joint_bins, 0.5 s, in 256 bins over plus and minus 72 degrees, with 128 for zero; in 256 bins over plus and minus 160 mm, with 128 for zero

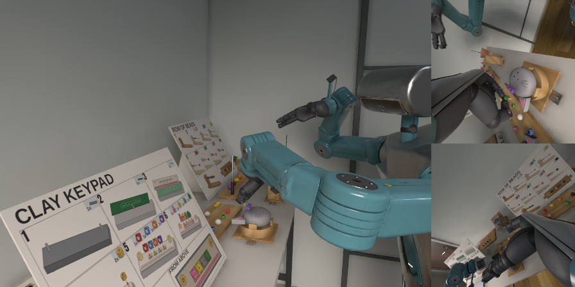R joints 95 52 -16 144 78 -86 149, 478 -127 312, 30 95 -12, 86 -32 -39, 96, tips 15 -12 123, 21 106 124, 4 106 125. L joints 122 47 -87 106 108 -51 -58, 607 95 96, 50 -12 -86, 25 97 0, 2, tips 18 -34 106, 18 -58 108, 7 -44 64. Torso joints 64. Camera 451 915 408, 27 -95 -18, -96 -27 0

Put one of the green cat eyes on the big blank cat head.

128 128 128 128 128 128 128 255 128 128 128 128 128 128 128 128 128 126 128 126 131 133 130 118 1 128 128 128 128 128 128 128 128 128 128
